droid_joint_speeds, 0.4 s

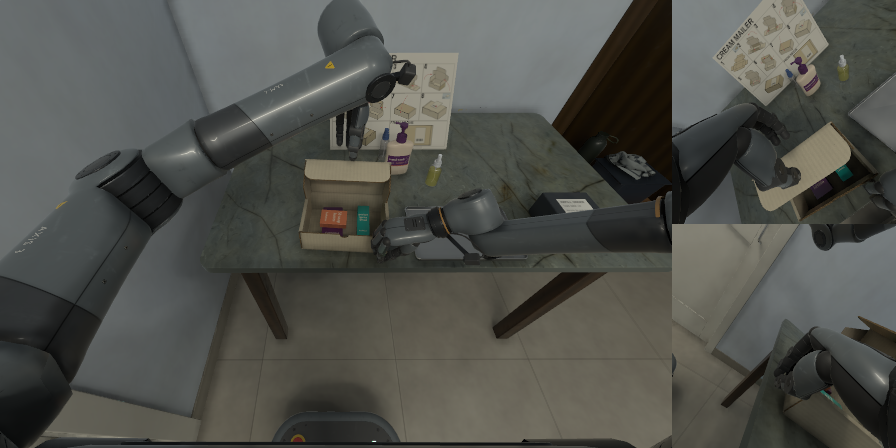R joints 80 73 -119 105 5 32 52, 477 -110 795, 5 31 -95, 1 95 31, 0, tips 17 40 123, 24 52 125, 6 50 124, -13 52 121. L joints 76 27 -52 88 57 -97 61, 617 -37 998, -23 3 -97, -97 9 23, 47, tips 17 -16 124, 26 -78 125, 6 -79 124, -16 -80 121. Torso joints 579. Base. Head 0 50. Camera 127 0 1330, 64 0 -77, 0 -100 0

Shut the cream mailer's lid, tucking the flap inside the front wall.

[0.00, 0.00, 0.00, -0.01, 0.00, 0.01, 0.00, 1.00, 0.000, 0.000, 0.000, 0.000, 0.000, 0.000, 0.000, 0.000, 0.000, 0.000, 0.000, 0.000, 0.03, -0.04, -0.01, -0.12, 0.01, 0.03, -0.04, 0.51, 0.000, 0.000, 0.000, 0.000, 0.000, 0.000, 0.000, 0.000, 0.000, 0.000, 0.000, 0.000, 0.000, 0.000, 0.000, 0.000, 0.00, 0.00]
